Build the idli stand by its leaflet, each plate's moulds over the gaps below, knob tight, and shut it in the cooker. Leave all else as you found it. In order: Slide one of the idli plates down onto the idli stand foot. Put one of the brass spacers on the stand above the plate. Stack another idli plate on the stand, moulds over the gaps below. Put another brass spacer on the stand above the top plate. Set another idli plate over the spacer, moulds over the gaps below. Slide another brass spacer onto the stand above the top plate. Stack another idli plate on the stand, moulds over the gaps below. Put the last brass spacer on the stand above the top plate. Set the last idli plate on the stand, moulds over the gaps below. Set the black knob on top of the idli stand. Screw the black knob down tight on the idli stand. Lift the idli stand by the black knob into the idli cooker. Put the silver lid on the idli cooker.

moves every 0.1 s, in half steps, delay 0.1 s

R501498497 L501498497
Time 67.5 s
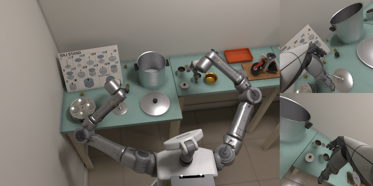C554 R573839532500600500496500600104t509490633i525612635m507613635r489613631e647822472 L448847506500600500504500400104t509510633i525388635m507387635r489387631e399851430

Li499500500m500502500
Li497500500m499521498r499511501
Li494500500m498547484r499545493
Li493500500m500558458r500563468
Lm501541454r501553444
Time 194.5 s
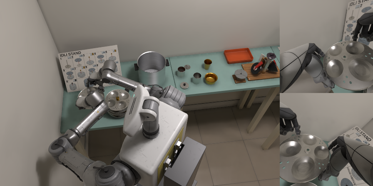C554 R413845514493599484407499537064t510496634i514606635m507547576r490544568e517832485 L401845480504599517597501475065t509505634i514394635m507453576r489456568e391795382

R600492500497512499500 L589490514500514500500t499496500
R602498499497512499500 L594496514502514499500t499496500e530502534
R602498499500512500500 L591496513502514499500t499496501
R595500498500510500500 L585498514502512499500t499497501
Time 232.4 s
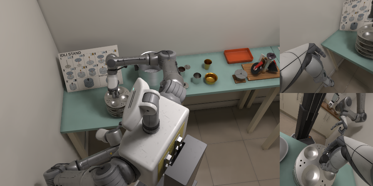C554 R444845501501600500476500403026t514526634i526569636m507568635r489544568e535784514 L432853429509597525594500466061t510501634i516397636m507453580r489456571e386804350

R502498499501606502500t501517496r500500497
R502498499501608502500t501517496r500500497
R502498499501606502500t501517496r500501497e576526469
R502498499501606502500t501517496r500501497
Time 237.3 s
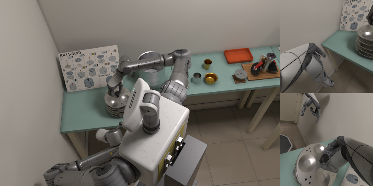C554 R445845502502600500412501453026t515528634i526571636m507571635r489545561e552782512 L432853429509596525594500466061t510501634i516397636m507453580r489456571e386804350

R501498497502606504500t501517496r500502499
R503498496502606504500t501518496
R503498496503606501500t502518496e495628418
R503498496503608501500t501518495
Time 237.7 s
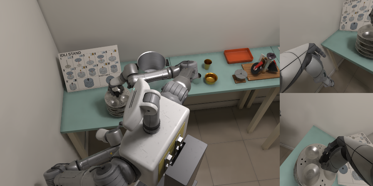C554 R445845503500600499403501525026t515528634i526570636m507571635r489547560e558802499 L433853429509597525594500466061t510501634i516397636m507453580r489456571e386804350

R503498496503608501500t501517495
R503498496502604499500t501513497i499491498m499494498
R503498496502586499500t500504499i499497499m500498499
R503498496504564498500t500499500i499500500m500501500
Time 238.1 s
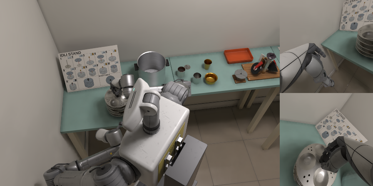C554 R446845503499600499442500581027t515528634i527571636m507571635r489547560e546822483 L432853429509597525594500466061t510501634i516397636m507453580r489456571e386804350

R503498496504536498500i500501500e458522483
R501498497501510497500t500499500i500501500m500501500
R501498497499482498500
R501498497500456500500t500497500i500503500m500503500
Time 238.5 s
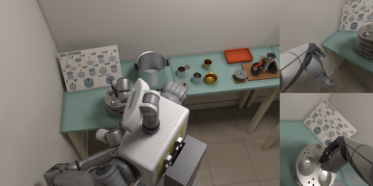C554 R446845503500600500454500589030t515526634i526573636m507573635r489547560e541824481 L432853429509597525594500466061t510501634i516397636m507453580r489456571e386804350

R501498497500428500500t499494500i499508499m500506500r500499503
R501498497500408500500t499495500i499509499m500506500r500497506e573418567
R501496497500396500500t500498500i500505499m500504500r500497507
R501498497499394503500i500501500r500498507
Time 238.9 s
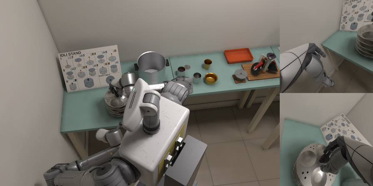C554 R446846502502600501411501545043t514521634i526581635m507579635r489544566e555809494 L433853429509597525594500466061t510501634i516397636m507453580r489456571e386804350

R498496496497394504500i500499500
R498496496496394502500i500499500r500500503
R499494498498394501500e467380574
R500494500498394501500r500500501
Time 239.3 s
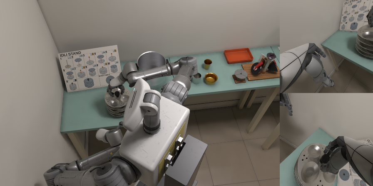C554 R445846502501600501404502473042t514522634i526580635m507579635r489543571e555784510 L432853429509597525594500466061t510501634i516397636m507453580r489456571e386804350

R501494497496394502500e430452539
R500492496496394502500
R499494494498394501500
R500494496497392499500
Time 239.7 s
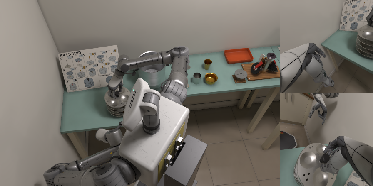C554 R446846502499600501447501415042t514522634i526580635m507579635r489543571e541778515 L432853429509597525594500466061t510501634i516397636m507453580r489456571e386804350

R500496496499392498500
R498494496499396498500t500502500i500499500m500498500
R500496496499414498500t501505500i500495500m500495500
R500496496499436498500t501505500
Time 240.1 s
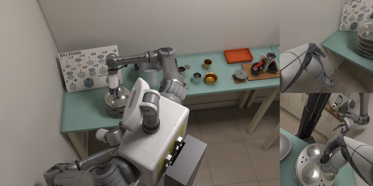C554 R446846502499600500508500400040t514523634i526579635m507578635r489543571e527780516 L432853429509597525594500466061t510501634i516397636m507453580r489456571e386804350

R502496495501464497500t501505500i500495500m500495500
R500496496t501504500i500495500m500495500
Rt500499500i500495500m500495500
R501498497i500495500m500499500
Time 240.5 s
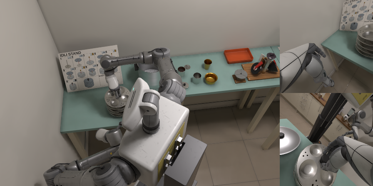C554 R446845502500600500529500404030t515527634i526573635m507572636r489543571e519780516 L432853429509597525594500466061t510501634i516397636m507453580r489456571e387804350

Ri500495500
Rt500504499i499499499m500497499
R499498498500504500500t501510498i499497499m499495498r500500498
R499498498500520500500t501512498i499496499m499494498r500500497
R501498497501542502500t501512498i499494499m499493498r500500497
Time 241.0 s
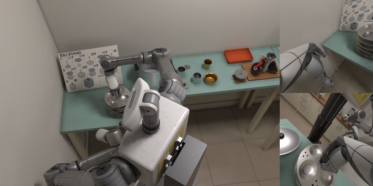C554 R445845502500600500527500404027t515527634i526571635m507571635r489543570e520780516 L432853429509597525594500466061t510501634i516397636m507453580r489456571e386804350

R501498497501572502500t500511498i499493498m500493498r500500497
R501498497500594500500t500511498r500500497
R501498497500604500500t500513497i499493498r500500497e590490498
R499498498501606502500t500515496i499492498m500492497r500500497
